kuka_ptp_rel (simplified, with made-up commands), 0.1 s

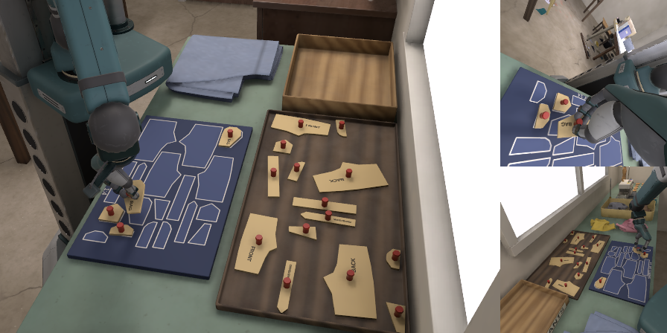R joints 25 29 107 76 149, 407 -159 73, 16 26 -95, -99 2 -16, 7, tips 14 34 124, 24 56 125, 6 56 125. Torso joints 556. Base. Camera 1023 -493 738, -50 55 -67, 74 67 0

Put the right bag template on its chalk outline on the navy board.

PTP_REL {A1 -0.31, A2 0.20, A3 0.82, A4 -1.67, A5 2.55}
GRIP(4.8)
